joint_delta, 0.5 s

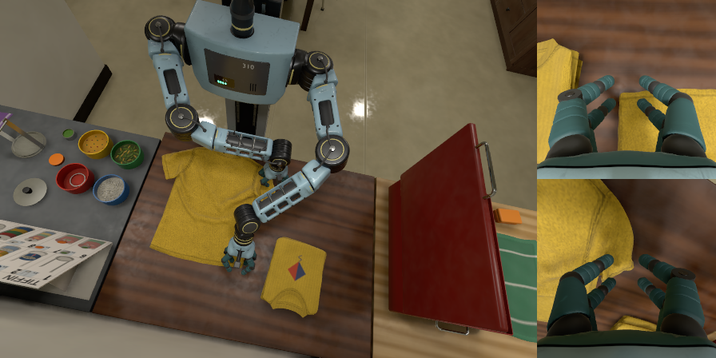R joints 75 -20 -97 72 77 -84 -19, 320 187 860, 0 0 -100, -39 92 0, 32, tips 19 -24 131, 19 24 131, -19 24 131, -19 -24 131. L joints 85 25 -108 73 -119 52 -26, 657 129 867, 53 0 -85, 0 -100 0, 31, tips 19 24 131, 19 -23 131, -19 -24 131, -19 24 131. Torso joints 699. Base. Camera 711 149 1783, -39 2 -92, -19 98 10

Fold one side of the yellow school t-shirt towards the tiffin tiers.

R502501504504500496501501t500500500i500500500m500500500r500500500 L503503502504501504499501t500500500i500499500m500500500r500500500 T445
